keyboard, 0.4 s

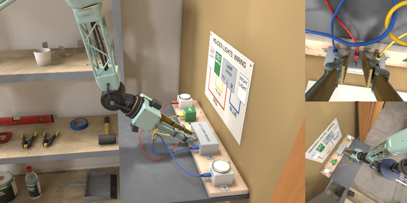R 136 626 921, 81 58 10, -12 0 99, 32. Camera 689, 0 46 89, 100 0 0

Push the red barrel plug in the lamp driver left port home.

> a39 r56 s5 z40
